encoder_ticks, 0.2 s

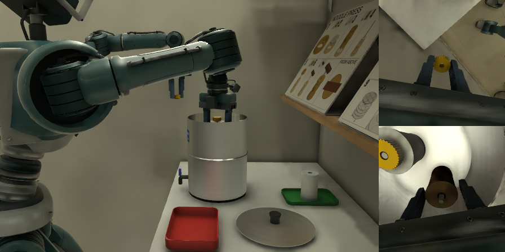R joints 103 18 -104 78 -75 83 -145, 517 -63 225, -1 0 -100, 39 -92 -1, 63. L joints 117 36 -110 79 112 -91 130, 529 219 316, 0 0 -100, -100 -1 0, 29. Torso joints 384. Base. Camera -77 -875 448, 51 84 -20, 85 -52 -2
3223,2252,866,2937,1194,2997,394,63,3381,2456,793,2951,3321,1013,3530,29,384,0,0,2048

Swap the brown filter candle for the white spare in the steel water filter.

3214,2253,863,2941,1187,2987,396,63,3381,2456,793,2951,3321,1013,3530,17,384,0,0,2048
